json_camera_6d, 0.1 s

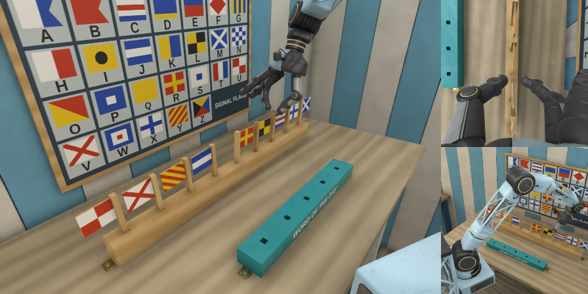R 178 -134 887, -29 93 21, -71 -36 60, 25, tips 0 -26 175, 30 123 159, 0 23 178, -30 123 159. Base. Camera 476, -4 -89 -46
{"arm": {"position": [0.178, -0.134, 0.887], "rotation": [-0.639, -0.029, -0.769, -0.711, -0.360, 0.605], "gripper": 0.025, "thumb": [0.000, -0.026, 0.175], "index": [0.030, 0.123, 0.159], "middle": [0.000, 0.023, 0.178], "ring": [-0.030, 0.123, 0.159]}, "base": [0.000, 0.000, 0.000]}

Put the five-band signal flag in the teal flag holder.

{"arm": {"position": [0.178, -0.118, 0.894], "rotation": [-0.640, -0.028, -0.768, -0.710, -0.361, 0.605], "gripper": 0.021, "thumb": [0.000, -0.023, 0.175], "index": [0.030, 0.125, 0.157], "middle": [0.000, 0.019, 0.178], "ring": [-0.030, 0.125, 0.157]}, "base": [0.000, 0.000, 0.000]}
